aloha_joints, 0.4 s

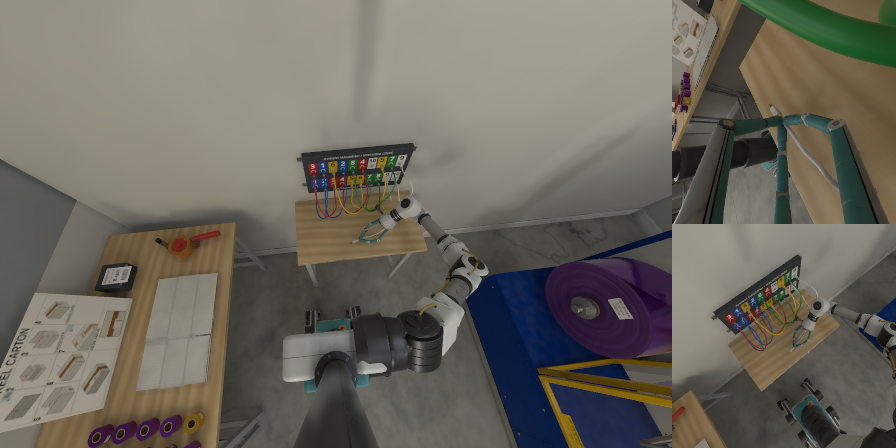R joints 43 52 -61 71 -65 77 -104, 487 -179 56, -19 71 -68, 18 -66 -73, 2, tips 0 -8 199, 7 1 197, -6 0 196. Torso joints 433. Base. Camera 44 -16 1138, 44 -3 -90, -9 -100 0
[0.744, 0.902, -1.071, 1.232, -1.127, 1.336, -1.817, 0.01, 0.000, -0.008, 0.199, 0.007, 0.001, 0.197, -0.006, 0.000, 0.196, 0.433, 0.000, 0.000, 0.000]

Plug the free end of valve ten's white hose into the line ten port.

[0.614, 1.056, -1.018, 1.451, -1.043, 1.064, -1.653, 0.06, 0.000, -0.008, 0.199, -0.012, -0.006, 0.188, 0.011, -0.006, 0.188, 0.432, 0.000, 0.000, 0.000]
